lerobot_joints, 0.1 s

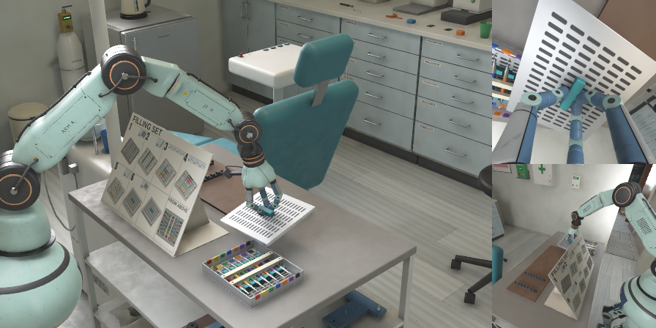R joints 25 39 85 4 39 -27, 559 -265 102, 19 -9 -98, 98 1 19, 9, tips 0 -18 147, 6 8 142, -6 8 143. Torso joints 305. Base. Camera -466 -1467 1015, 56 70 -44, 77 -63 -3
{"j1.pos": 25.1, "j2.pos": 38.8, "j3.pos": 85.0, "j4.pos": 3.7, "j5.pos": 39.1, "j6.pos": -27.3, "grip.pos": 7, "thumb_x.pos": 0.0, "thumb_y.pos": -17.7, "thumb_z.pos": 146.6, "index_x.pos": 6.0, "index_y.pos": 8.4, "index_z.pos": 142.4, "middle_x.pos": -5.6, "middle_y.pos": 8.4, "middle_z.pos": 143.0, "t1.pos": 304.9, "forward.pos": 0.0, "left.pos": 0.0, "turn_left.pos": 0.0}

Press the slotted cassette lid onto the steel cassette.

{"j1.pos": 29.5, "j2.pos": 37.7, "j3.pos": 87.3, "j4.pos": 4.0, "j5.pos": 40.5, "j6.pos": -31.5, "grip.pos": 0, "thumb_x.pos": 0.0, "thumb_y.pos": 5.0, "thumb_z.pos": 134.0, "index_x.pos": -8.8, "index_y.pos": -4.8, "index_z.pos": 130.3, "middle_x.pos": 10.2, "middle_y.pos": -5.9, "middle_z.pos": 129.2, "t1.pos": 305.0, "forward.pos": 0.0, "left.pos": -0.1, "turn_left.pos": 0.0}
